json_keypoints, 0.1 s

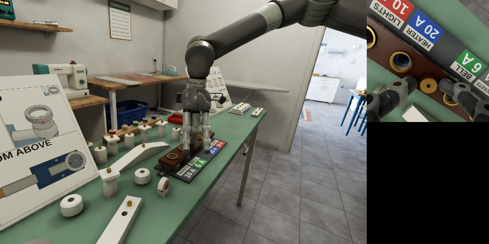R 607 389 65, 0 0 -100, -77 64 0, 33, tips 0 -29 176, 30 125 157, 0 27 178, -30 120 161. Base. Camera 189 841 340, 68 -65 -34, -67 -74 7
{"arm": {"points": [606.9, 389.0, 184.5, 627.2, 372.4, 64.4, 586.3, 406.4, 64.6], "thumb": [0.0, -29.3, 175.7], "index": [30.3, 125.1, 156.5], "middle": [0.0, 27.2, 177.8], "ring": [-30.3, 119.6, 161.4]}, "base": [0.0, 0.0, 0.000]}

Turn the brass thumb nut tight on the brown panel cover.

{"arm": {"points": [607.2, 389.3, 184.3, 632.3, 382.4, 64.2, 581.4, 396.8, 64.4], "thumb": [0.0, -28.9, 175.5], "index": [30.3, 125.5, 156.2], "middle": [0.0, 26.8, 177.9], "ring": [-30.3, 122.6, 158.4]}}
